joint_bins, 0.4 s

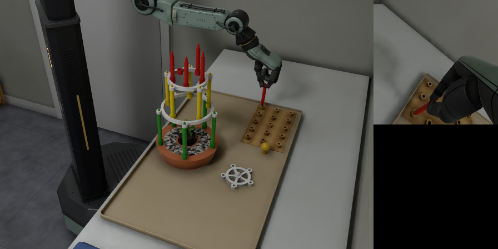R joints 47 19 72 2 -54 -3, 523 -448 123, 0 0 -100, 70 -71 0, 0, tips 20 45 149, 22 66 150, 8 52 81, -14 49 72. Torso joints 825. Base. Camera -276 -1494 907, 33 72 -60, 91 -41 0

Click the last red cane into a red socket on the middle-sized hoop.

128 128 139 128 117 128 0 128 128 128 128 128 128 128 129 126 128 129 125 128 128 128 128
